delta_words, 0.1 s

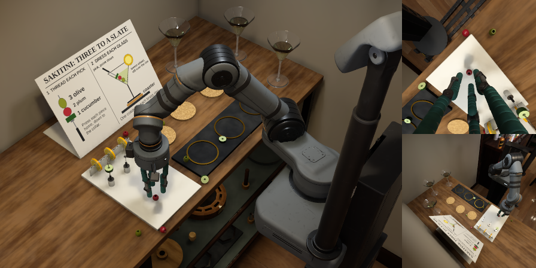R -125 1302 1008, 1 100 0, -62 0 -78, 34. Camera 1369, 1 73 69, 100 -1 0

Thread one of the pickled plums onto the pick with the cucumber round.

R right 1 down 4 near 1
